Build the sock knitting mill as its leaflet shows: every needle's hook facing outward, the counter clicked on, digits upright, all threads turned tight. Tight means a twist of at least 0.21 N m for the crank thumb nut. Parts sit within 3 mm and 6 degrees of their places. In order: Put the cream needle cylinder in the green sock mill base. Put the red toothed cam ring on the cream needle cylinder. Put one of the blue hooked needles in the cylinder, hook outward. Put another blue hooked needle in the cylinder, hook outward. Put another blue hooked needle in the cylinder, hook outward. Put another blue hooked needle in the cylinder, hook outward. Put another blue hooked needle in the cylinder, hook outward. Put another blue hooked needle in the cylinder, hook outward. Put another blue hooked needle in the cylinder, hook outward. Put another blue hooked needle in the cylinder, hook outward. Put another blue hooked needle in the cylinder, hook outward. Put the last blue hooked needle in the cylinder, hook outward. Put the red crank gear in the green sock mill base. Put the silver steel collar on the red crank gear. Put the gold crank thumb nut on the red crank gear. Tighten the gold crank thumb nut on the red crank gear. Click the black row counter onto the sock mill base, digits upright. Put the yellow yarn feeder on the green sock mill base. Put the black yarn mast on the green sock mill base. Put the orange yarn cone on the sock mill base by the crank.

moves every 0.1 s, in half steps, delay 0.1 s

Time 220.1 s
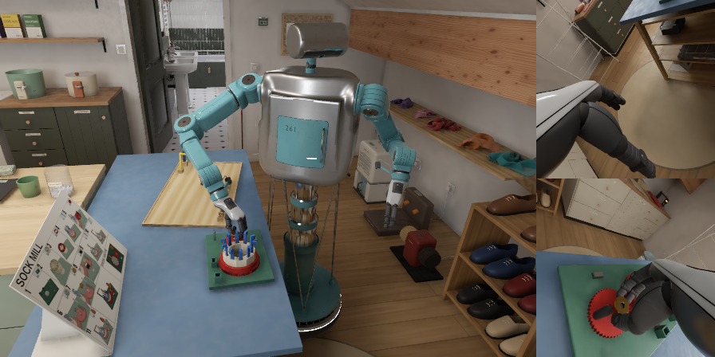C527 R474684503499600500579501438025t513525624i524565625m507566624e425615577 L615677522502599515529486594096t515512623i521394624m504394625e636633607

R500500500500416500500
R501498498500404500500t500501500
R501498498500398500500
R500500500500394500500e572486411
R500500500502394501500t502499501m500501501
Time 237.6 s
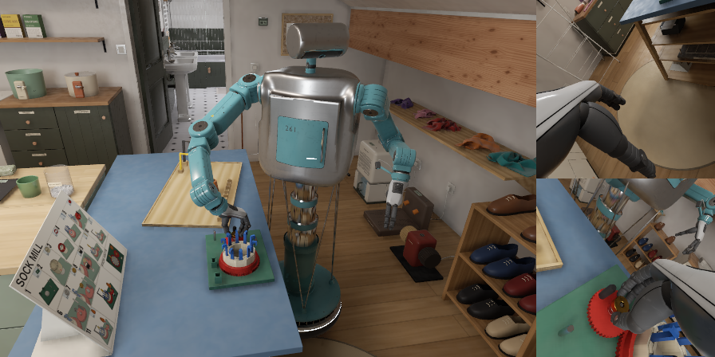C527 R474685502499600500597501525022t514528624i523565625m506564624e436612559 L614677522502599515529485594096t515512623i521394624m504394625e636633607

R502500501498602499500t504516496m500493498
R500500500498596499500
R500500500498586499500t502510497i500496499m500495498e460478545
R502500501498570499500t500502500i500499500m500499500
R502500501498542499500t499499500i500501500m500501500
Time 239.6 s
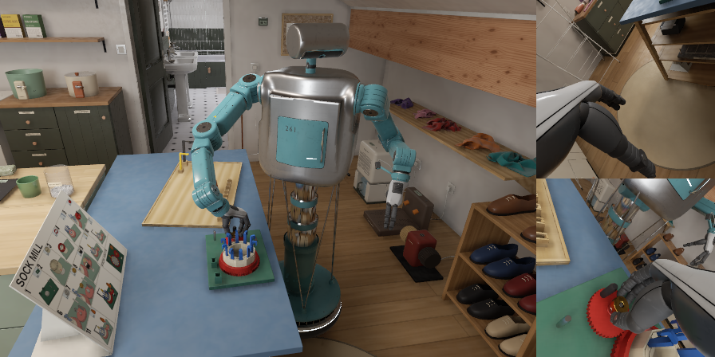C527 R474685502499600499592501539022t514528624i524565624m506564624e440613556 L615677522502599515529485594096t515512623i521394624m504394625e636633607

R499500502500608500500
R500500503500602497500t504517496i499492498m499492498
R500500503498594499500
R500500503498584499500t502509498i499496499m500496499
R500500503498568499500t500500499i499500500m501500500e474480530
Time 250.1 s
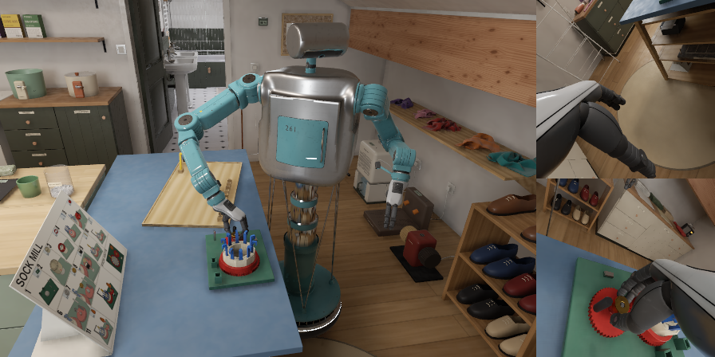C527 R474685503500600500597500478027t514525624i524567625m507567625e431612566 L615677522502599515529485594096t515512623i521394624m504394625e636633607

R500500497502394501500e579494415
R501500498500394503500t501502500i500499500
R501498498500410503500i499500500
R500498500500432503500t501507499i500498500m500498500
R498500499500474503500t501514497i499495499m500495499
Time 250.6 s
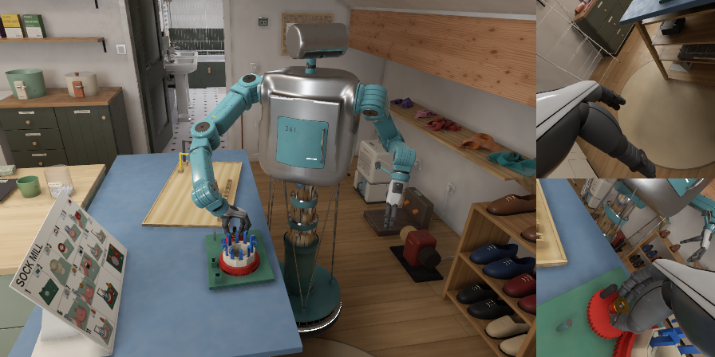C527 R475685503501600500576500565027t515525625i523567625m506567625e450611548 L615677522502599515529485594096t515512623i521394624m504394625e636633607

R498500499500518503500t501520495i499492498m499492498
R500502500500560503500e441502540
R500502500499590502500t501519495i499492498m500493498
R500500500499604502500
R500500500498606499500e419498581
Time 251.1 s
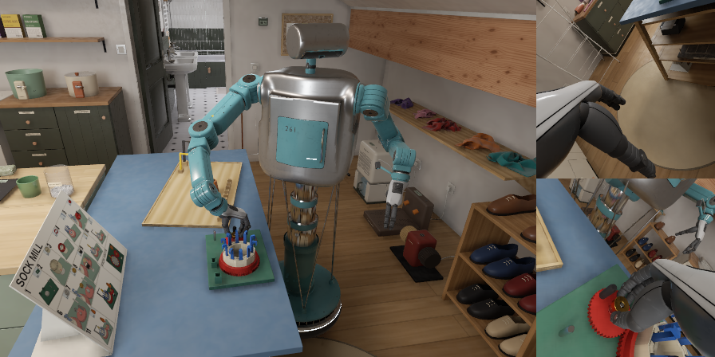C527 R474685502499600500597501524021t515528624i523564625m506564625e436612559 L614677522502599515529486594096t515512623i521394624m504394625e636633607

R500500500498602499500t503518494
R499502502498594499500
R499502502498584499500t502511497i499495499m500496498
R500500500500570497500t500502500i500499500m500499500
R502500501500542497500t500499500i500501500m500501500e486484512
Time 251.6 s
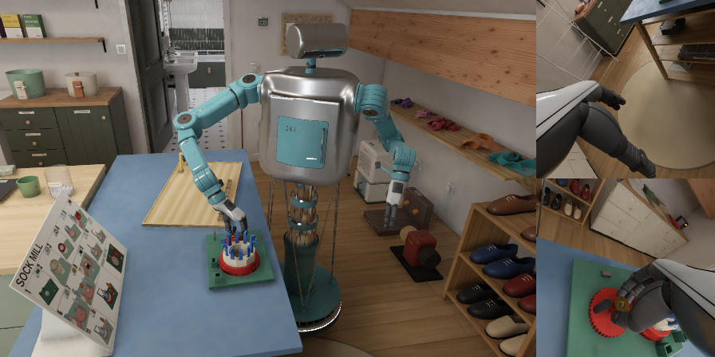C527 R474685502499600500582500442022t514528624i524565625m507565625e423609574 L615677522502599515529485594096t515512623i521394624m504394625e636633607

R500502500500498500500t500499500i500502500m500501500
R498502499500458503500t501498500i500503500m500502500
R498502499502432501500t501498500i500503500m500502500e528528477
R500500500500418500500t500498500m500502500
R502500501500408500500i500501500
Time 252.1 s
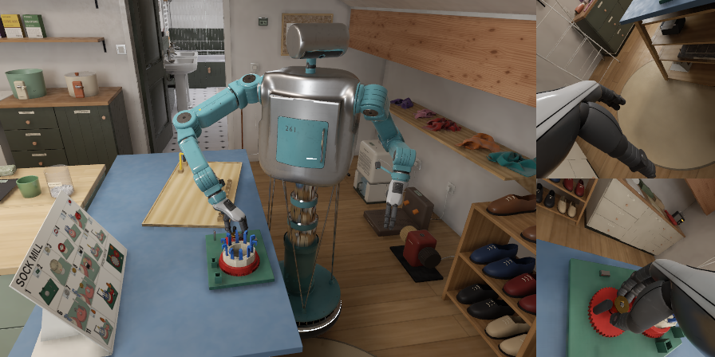C527 R474685502499600500593501463028t514525624i524568625m507567625e428612569 L615677522502599515529485594096t515512623i521394624m504394625e636633607

R501498498500398500500t500499500m500501500
R501500498502394501500t501500500m500501500
R500500500502396501500t501503500i500499500m500499500
R500498500500412503500t501506500i500495500m500495500
R498498499500434503500t500503500
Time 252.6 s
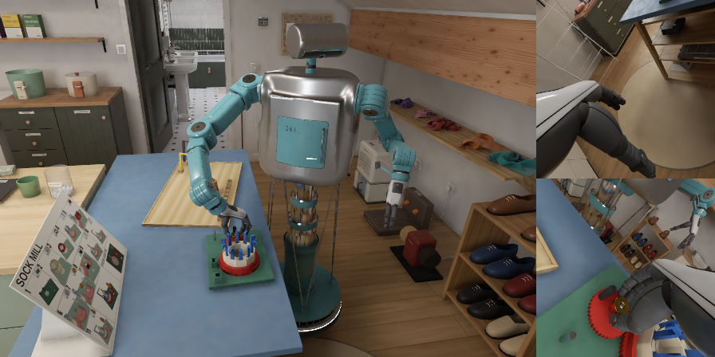C527 R475685503501600500582500557027t516525625i524567625m507567625e448612550 L615677522502599515529485594096t515512623i521394624m504394625e636633607

R500500497500478503500t500504499i500500499m500500499
R501500498500524503500t500510497i499499499m500499499e477496510
R497500500500564503500t501517495i499495498m499496498
R499500502499590502500t501517495
R500500503500604500500t503517495i499494498m500494498e410506582
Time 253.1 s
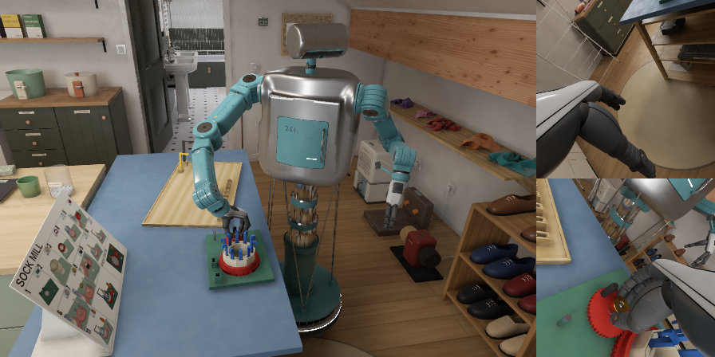C527 R474685502499600500591501541022t514528624i523565625m506565624e441613555 L614677522502599515529485594096t515512623i521394624m504394625e636633607

R500500503498608499500m500495498
R502500501498602499500t504517496i499492499m500494498
R500498503498596499500i499493499
R500500503498584499500t502510498i500496499m500497499e460480545
R502500501498568499500t500501500i500499499m500499500
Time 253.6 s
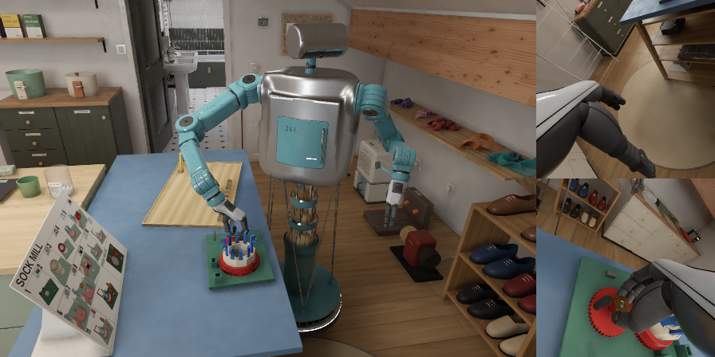C527 R474685502499600500585501447022t513528624i524565625m506565624e425611573 L615677522502599515529485594096t515512623i521394624m504394625e636633607

R502500501500538497500t500499500i500501500m500501500
R502500501500494497500t501499500i499501500m500501500
R500500500500454500500
R500500500499428502500
R501500498500414500500t500500499i500500499
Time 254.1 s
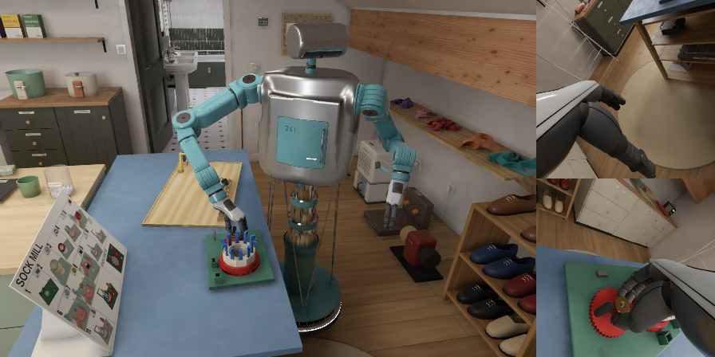C527 R474685503499600500588501452026t514526624i523567625m506567625e426611571 L615677522502599515529485594096t515512623i521394624m504394625e636633607

R501500498500404500500
R501500498500398500500m500499499e569498422
R501500498500394500500i500499500
R501498498499396502500t501499501i501502502m500499501
R500498500500414503500i501499502m501498502
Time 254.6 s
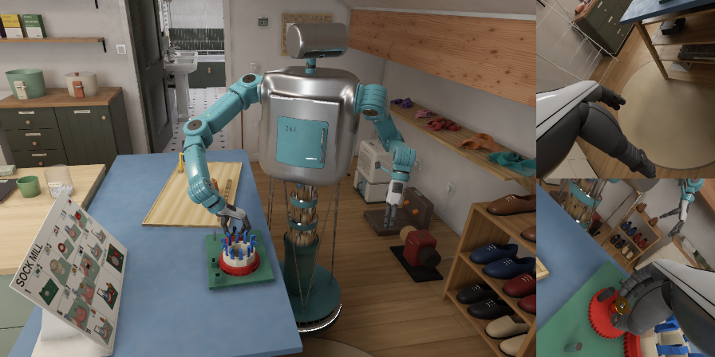C527 R475685503501600500592499539026t514525624i523566624m506566624e445612552 L615677522502599515529485594096t515512623i521394624m504394625e636633607

R500498500500438503500i500498501
R498500499500466503500t501504499i500499499m500500499
Rt501511498i499497499m499497498
Rt502518496i499494498m499494497
Rt502518495i499493498m500493497
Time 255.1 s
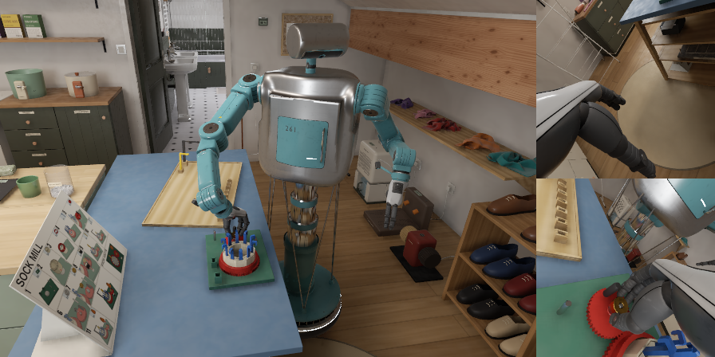C527 R474685502500600500570500571022t515527624i523565625m506564625e454611546 L615677522502599515529485594096t515512623i521394624m504394625e636633607

R500500500499504502500t502518495i499492498m500492497
R500500500499522502500
R499500502500546500500e453500527
R499502502500574500500
R499502502500594500500
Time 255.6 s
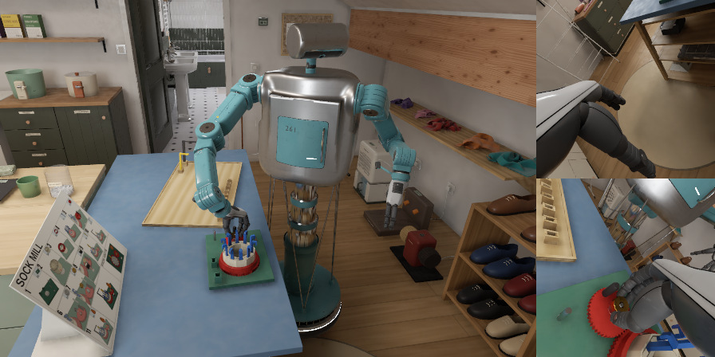C527 R474685502500600500585501553021t515528624i523564625m506563624e444611552 L615677522502599515529485594096t515512623i521394624m504394625e636633607

R499500502498604499500e412506581
R499500502498606499500
R499502502498600499500
R499502502498594499500t502517495e450486557
R499502502498582499500t501508498i500497499m500496499
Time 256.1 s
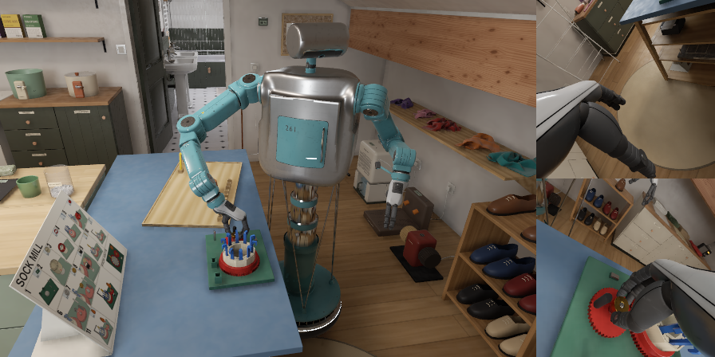C527 R474685502499600500593501464021t514528624i524564625m506563624e426610571 L615677522502599515529486594096t515512623i521394624m504394625e636633607

R499500502500566497500t500499500i500501500m500499500
R502500501500528497500m500501500
R502502501500484500500t501498500i500502500m500501500e505496491
R500502500500448503500t501498500i500502500m500502500
R498502499500426500500e531526471
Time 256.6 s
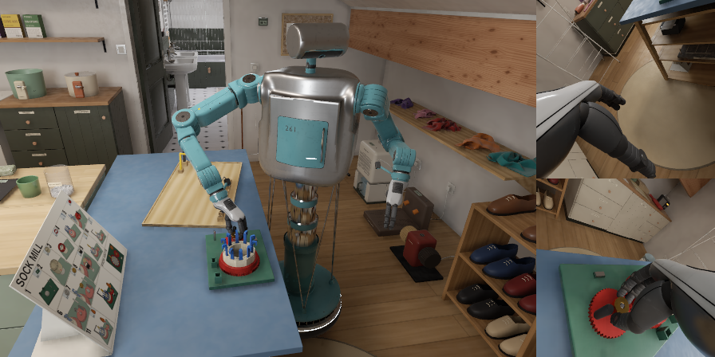C527 R474685502499600500585501448026t514525624i524567625m506566625e425609572 L615677522502599515529485594096t515512623i521394624m504394625e636633607

R500500500501416498500m500501499
R502500501500406500500
R501498498499398502500
R501500498500394500500
R500500497502398501500t501504500i500498500m500499501
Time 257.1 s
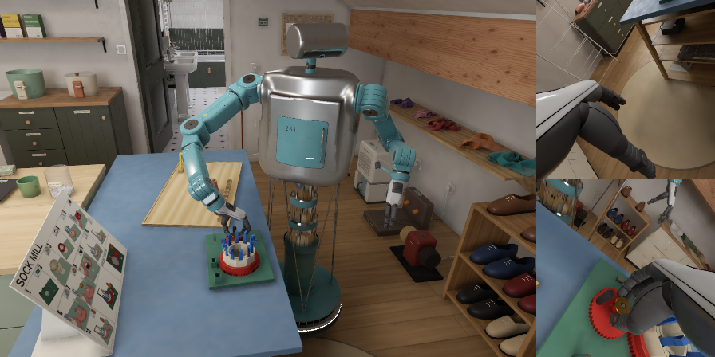C527 R475685503501600499595499532028t514524624i524567625m506567624e440613556 L615677522502599515529485594096t515512623i521394624m504394625e636633607

R498500499500416503500t501505500i500496500m500497501
R498498499499440504500t501500500
R500498500500468503500t500505499i499500500m500500499
Rt500512497i499498499m500498498
R498500499t501519495i499494498m500495498
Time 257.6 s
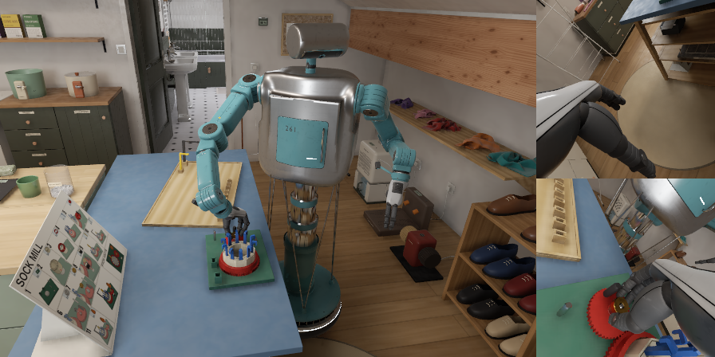C527 R475685503501600500571499571025t516525624i523565625m506565624e454612547 L615677522502599515529485594096t515512623i521394624m504394625e636633607

R500500500499500502500t501518495m500495498
Rt501518495i499492498m500494498
hold
R500500500499506502500t502518495
R500500500499524502500e473496512
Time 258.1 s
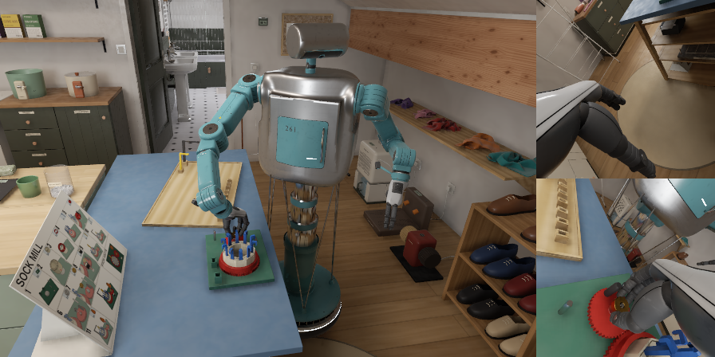C527 R474685503500600500571500570022t515527624i523564625m506564624e453612547 L615677522502599515529485594096t515512623i521394624m504394625e636633607

R500500500500548500500
R500500500500576500500
R500500500500596500500
R500500500500604500500e413504582
R500500500498604499500
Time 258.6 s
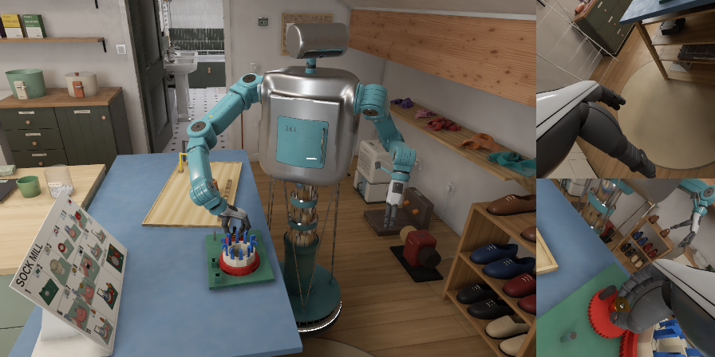C527 R474685502499600500600501507021t515527624i523564625m506564624e435613561 L614677522502599515529486594096t515512623i521394624m504394625e636633607

R500500500498600499500
R499500502498592499500t502516495i499493498e453484557
R499500502498578499500t501507498i500497499m500497499
R500500500498562499500t501500500i500501500m500499500
R500500500500524500500t502499500m500500499
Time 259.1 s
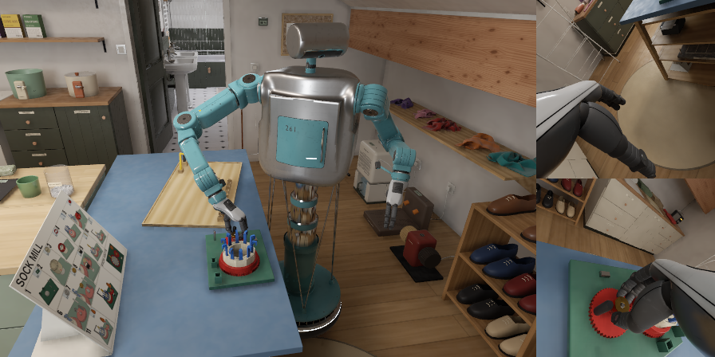C527 R474685503500600500579500439023t513527624i524564625m507565624e423610574 L615677522502599515529485594096t515512623i521394624m504394625e636633607

R498500499500480500500t502499500i500502500m500501499
R498502499500446500500t501498500i500502500
R498502499500424500500t500499500
R500500500500410500500
R502500501500402500500
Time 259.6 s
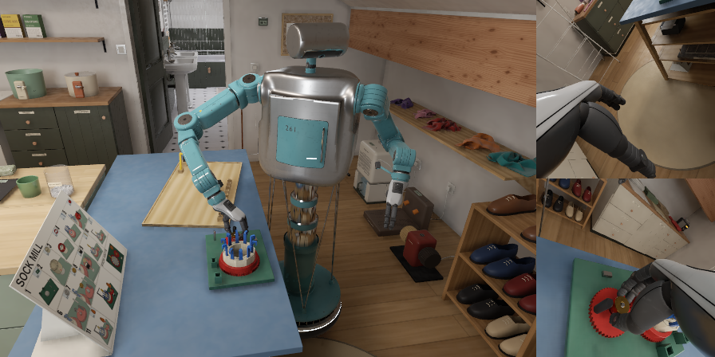C527 R474685502500600500596500471027t515525624i524567625m507567624e429612567 L615677522502599515529485594096t515512623i521394624m504394625e636633607

R503500500500396500500m500500501e571496419
R501500498500394503500
R500498497500400503500t500504500i500497500m500499501
R500498500500420503500t501500500i500499500m500499501
R500500500500446503500t501504499m500499500
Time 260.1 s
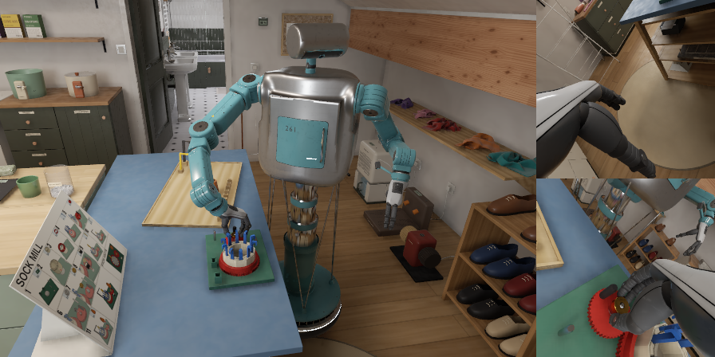C527 R475685502501600500582500558026t515525624i524566625m507566625e450611549 L615677522502599515529485594096t515512623i521394624m504394625e636633607

R498500499500474503500t501511498i500497499m500497499
Rt501518495i499494498m499494497
Rt501517495i499494498
Rt501517495i499493498m500493498
R502500501499508502500
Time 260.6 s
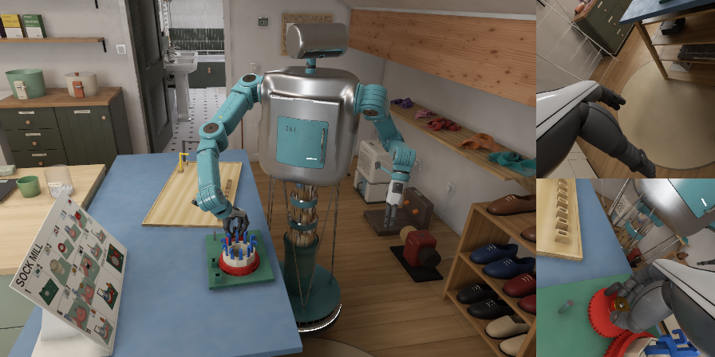C527 R474685502500600500570500571021t516528624i523565624m506564624e454611546 L614677522502599515529485594096t515512623i521394624m504394625e636633607

R502500501499528502500m500494498
R500502500500554500500e446502534
R500502500500582500500
R502500501500590500500
R502500501498570499500
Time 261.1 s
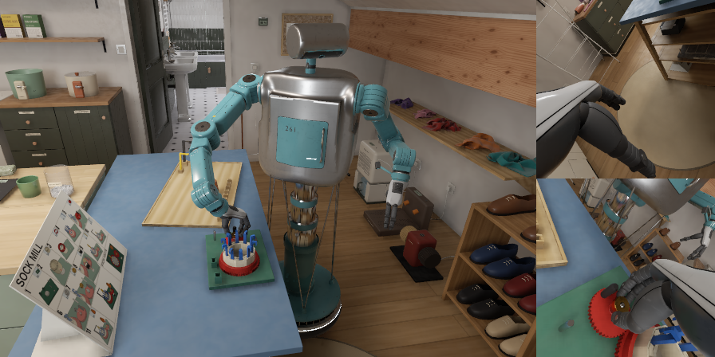C527 R474685503499600500597501525021t512528624i524564624m506565624e439612557 L614677522502599515529486594096t515512623i521394624m504394625e636633607

R501500498498546499500t506517496
R501500498500496500500
Rt509517496m500493498
hold
hold
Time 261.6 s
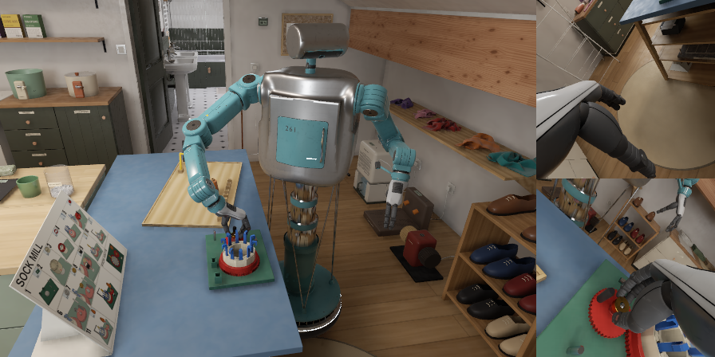C527 R474685502499600500599501516021t513528624i524564624m506564624e437613559 L615677522502599515529485594096t515512623i521394624m504394625e636633607

hold
R503500500500490500500t506515496m499494498
R506502499500478500500t503506499i499498500m500497499
R506502499500456500500t499500500i500501500m500501500
R503500500500438500500t501508499i499500501m500499500
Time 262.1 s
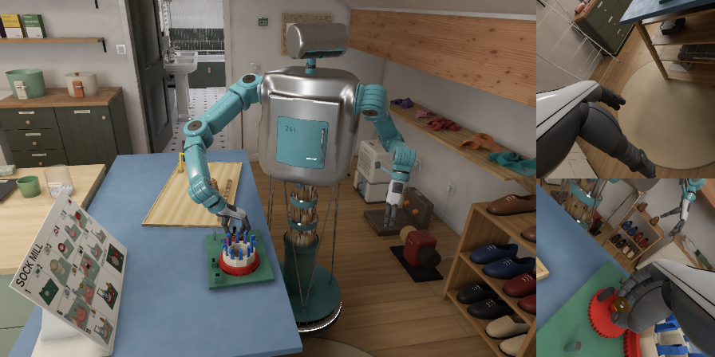C527 R475685502500600500595500532023t515526625i524564625m506564624e441613555 L614677522502599515529485594096t515512623i521394624m504394625e636633607

R503502500500428500500t503526492i498492498m500491497
R503500500500430500500t505540483i498483494m499484493
R504500501502456501500t503543479i498480492m499482492
R503500502502486501500t500543479i497479492m499483492
R503500502500500500500
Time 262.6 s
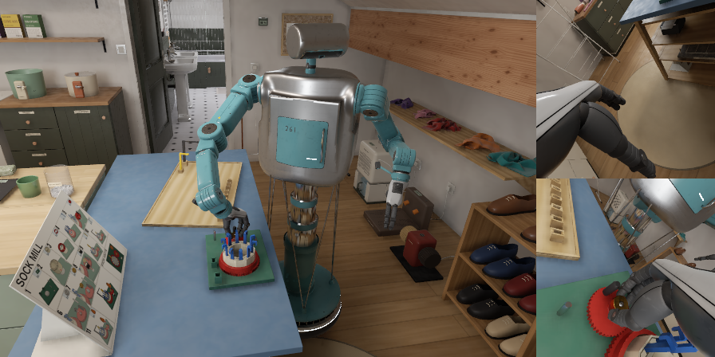C527 R475685502499600500572501569019t519529625i525564625m505561624e453612547 L615677522502599515529485594096t515512623i521394624m504394625e636633607

R502500501501504498500
R503500502501504498500t499542479
R504500501500504500500
hold
hold
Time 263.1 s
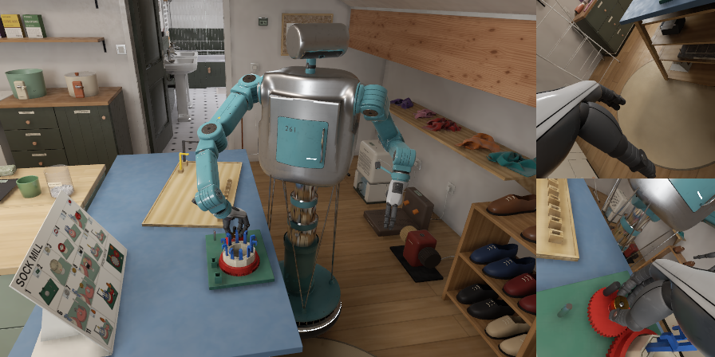C527 R474685502499600500575501566019t517529625i523564625m504561624e452612548 L614677522502599515529485594096t515512623i521394624m504394625e636633607

hold
R504500501501508498500e490494503
R504500501501518498500t499542479e483496509
R504500501500524500500
R504500501500524500500
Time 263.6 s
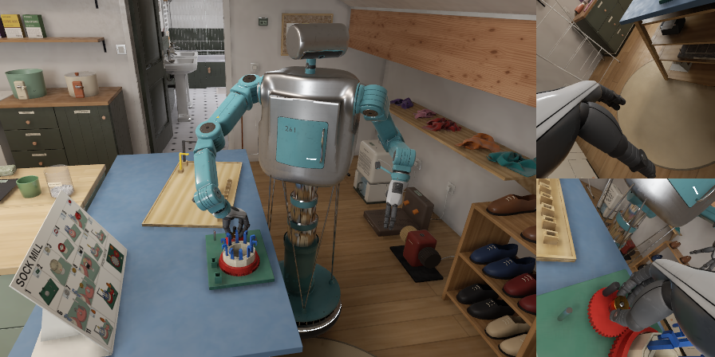C527 R474685502499600500581500558019t515529624i523564625m504562624e448611549 L614677522502599515529485594096t515512623i521394624m504394625e636633607

R506500499500524500500
R506500499500524497500
R506500499500524497500
R507500498498526499500
R507500498500526500500
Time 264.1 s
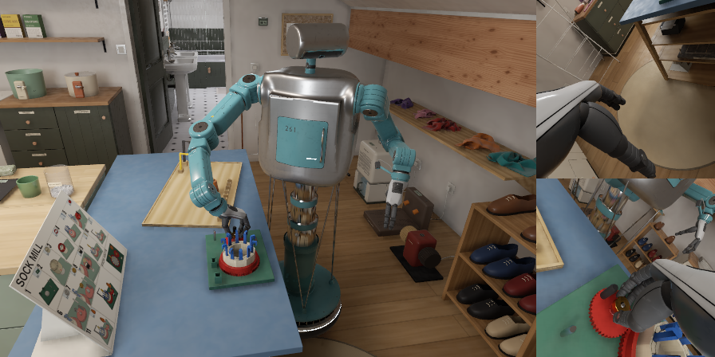C527 R474685503500600501592500538018t510530624i524563625m504563625e442613555 L614677522502599515529485594096t515512623i521394624m504394625e636633607

R507500498498524499500
R508500496498524499500
R506498495498524499500t510541480i497483493m501481491
R506498495498524499500
R506498495500526500500t513541480m500480491e481494515
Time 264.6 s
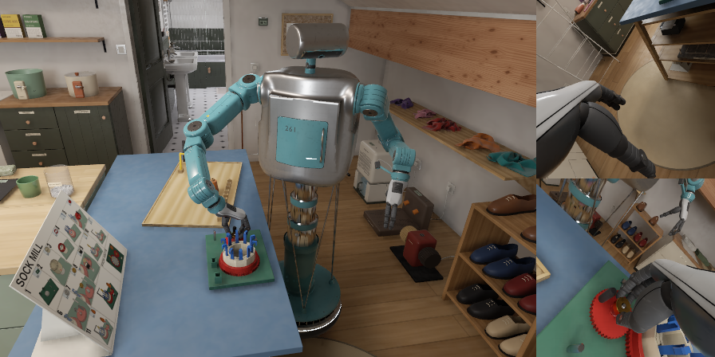C527 R474685503500600501599500516018t505530623i524561624m507564625e436614560 L614677522502599515529486594096t515512623i521394624m504394625e636633607

R506498495500526500500
R505498494497526500500t516541480
R504498495497526500500
R502498497500524500500t518541480
R503500500500524500500
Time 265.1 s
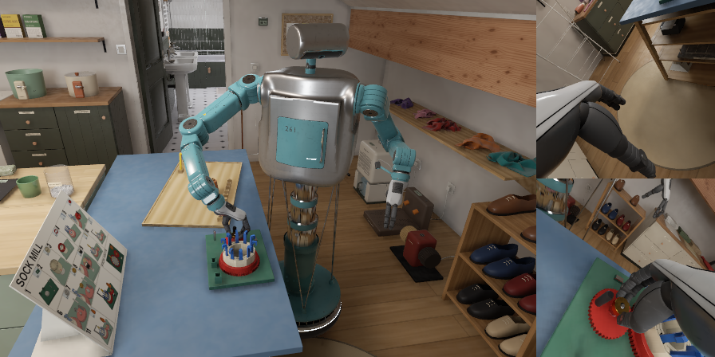C527 R475685502500600501599500490016t505531623i524562624m508562624e432613565 L615677522502599515529485594096t515512623i521394624m504394625e636633607

R502498501500526500500t518541479i497482492
R502498501500526500500
R502500501500524500500t520541479
R503498502499518502500
R503498502499512502500t522541479
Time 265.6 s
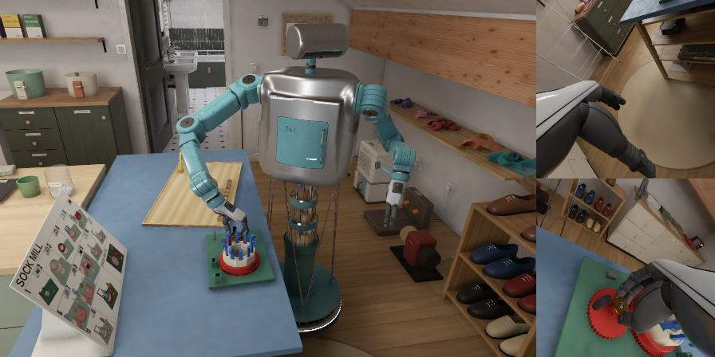C527 R475685502500600500595500469015t505531623i525561624m508562624e428613569 L614677522502599515529485594096t515512623i521394624m504394625e636633607

R503498502500510500500
R502498504500508500500
R503498505500508500500t523542478i495481492m497482491
R505498504500508500500
R505498504500508500500
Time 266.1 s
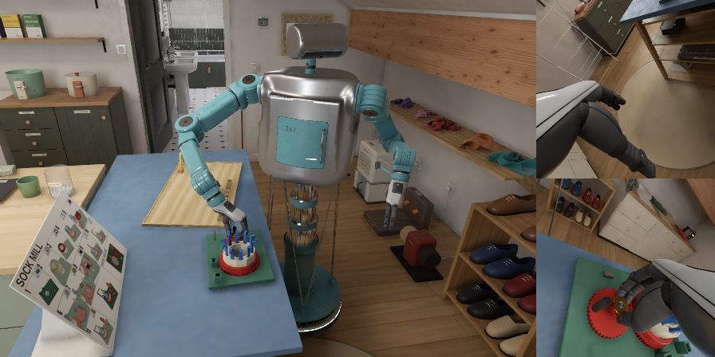C527 R475685502500600500592500462016t506531623i524562624m508561624e427612571 L614677522502599515529485594096t515512623i521394624m504394625e636633607

R503500505502508501500t523543477
R509500512503508500500t510540480i498481493m498489494
R507500513502508501500e494492505
R509500512502508501500e493490502
R507500511503508500500
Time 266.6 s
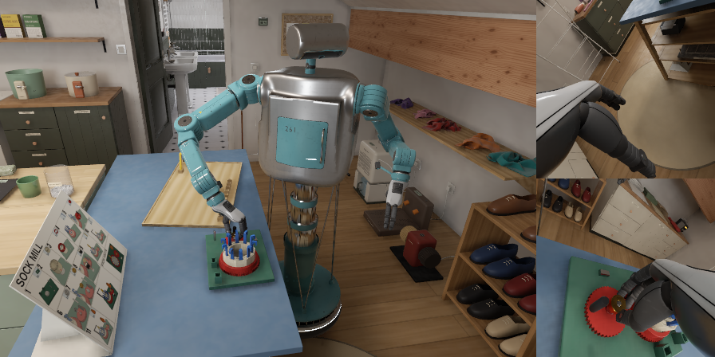C527 R474685501500600499588500453006t504538621i523563625m504555622e426611571 L614677522502599515529485594096t515512623i521394624m504394625e636633607

R509500512503514500500t515536482i497478492m501487494
R500502513502520501500t514521489m501487494
R499502514502524501500i497482493m500485493
R499502514502524501500t513520489i497482493m497483492
R499502514502524501500t514520489i497481492m495482491
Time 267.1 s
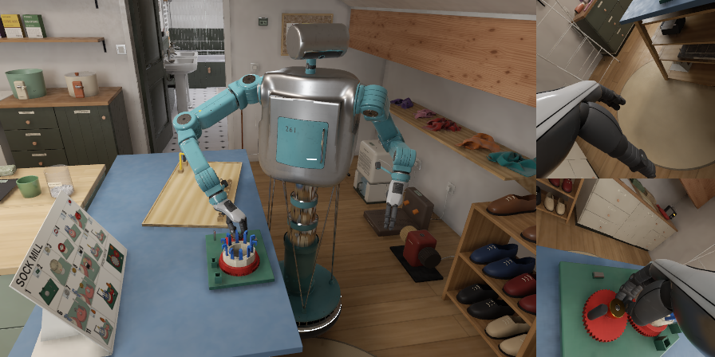C527 R475685500500600499579499439000t505554616i523557624m510557624e424610573 L615677522502599515529485594096t515512623i521394624m504394625e636633607

R497502513502522501500t514520489
R495502513502514501500t515521488m500479489
Rt515521488m499478489
Rt515521488i492486494m499478488
Rm499477488
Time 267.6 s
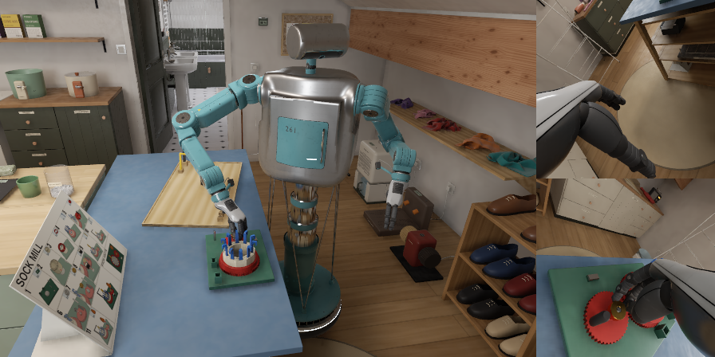C527 R476685501501600499571499429000t504555616i528553624m506558626e423610574 L615677522502599515529485594096t515512623i521394624m504394625e636633607

R500498503500500500500t515522487 L500500503
Ri492485493
R495500503i493486493m498476487
Rt513522486i496486493
Ri500485492
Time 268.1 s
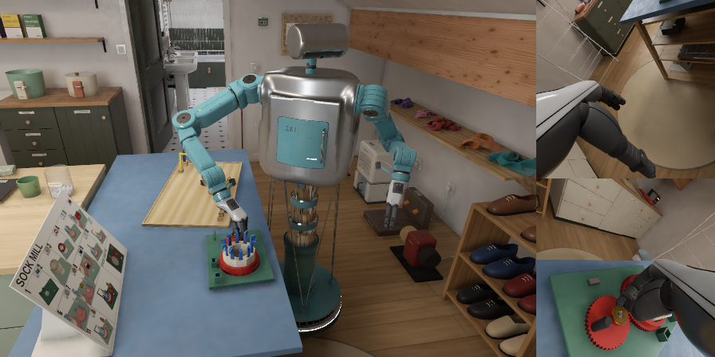C527 R478684501502600499570498429000t507555617i519550623m507559627e424610574 L615677522502599515529485594096t515512623i521394624m504394625e636633607

hold
hold
Ri495488493
R499500502500500500500t512521485i495489494m497476487
hold
Ri495492496
